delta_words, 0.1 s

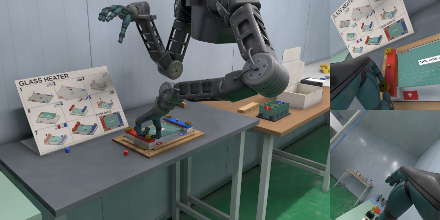R -189 97 1245, -32 70 -64, -30 -71 -63, 96, tips 15 -12 123, 21 106 124, 4 106 125, -13 107 122. L -66 496 1153, 1 100 0, 94 -1 -35, 14, tips 17 -26 107, 17 -67 108, 7 -44 74, -10 -41 66. Base. Camera 546, 0 31 95, 100 0 0

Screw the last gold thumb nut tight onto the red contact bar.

R right 0 tipaway 0 L left 1 ccw 28 close 1t500500500i500500500m500500500r500500500 B500500500
